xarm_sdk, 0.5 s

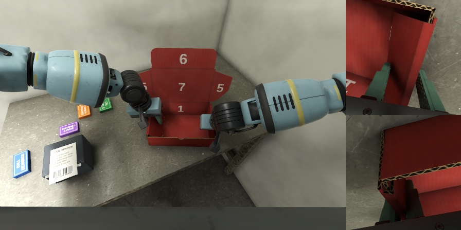R 515 -148 36, 47 -1 -88, 3 100 0, 9. L 529 75 46, 12 -21 -97, 6 98 -20, 40. Base. Head 0 52. Camera 169 0 546, 62 0 -79, 0 -100 0
right.set_servo_cartesian([514.9, -148.0, 35.7, 179.9, 27.8, 178.4])
right.set_gripper_position(66)
left.set_servo_cartesian([529.0, 74.5, 46.2, -168.2, 7.6, 178.1])
left.set_gripper_position(308)
base.move(0.0, 0.0, 0.0)
head.move(0.1, 52.0)

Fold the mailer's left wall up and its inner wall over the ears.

right.set_servo_cartesian([515.1, -147.2, 35.7, 179.4, 27.8, 178.4])
right.set_gripper_position(33)
left.set_servo_cartesian([525.6, 76.1, 33.1, -180.3, 22.1, 177.6])
left.set_gripper_position(134)
base.move(0.0, 0.1, 0.0)
head.move(0.2, 51.8)
